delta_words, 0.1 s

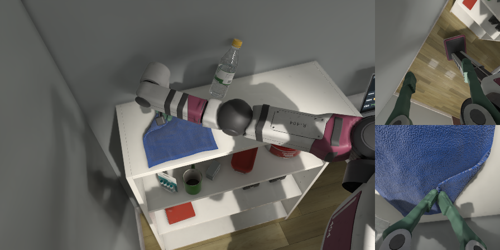R -101 726 582, 4 99 15, -97 0 25, 1. L -26 487 -78, 0 100 0, 43 0 90, 100. Camera 1802, -3 80 60, 100 4 0

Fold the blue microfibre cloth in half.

R left 7 up 9 away 1 tipnear 2 ccw 2 tipleft 3 open 2 L right 0
